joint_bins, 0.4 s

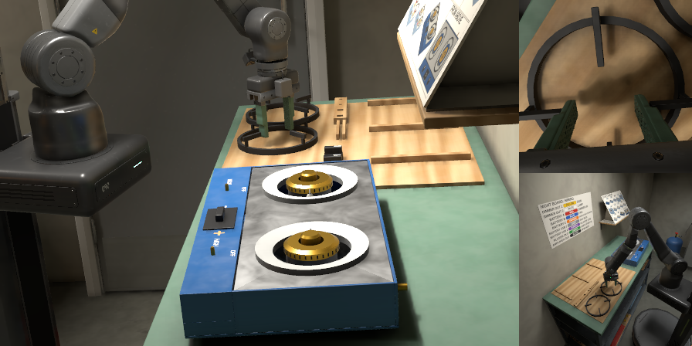R joints -51 47 99 0 34 82, 387 305 862, 0 0 -100, 50 86 0, 62. Torso joints 499. Base. Camera 1037 -1394 1416, -36 87 -34, 93 35 -8

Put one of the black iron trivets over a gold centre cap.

129 129 128 130 126 126 255 128 128 128 128
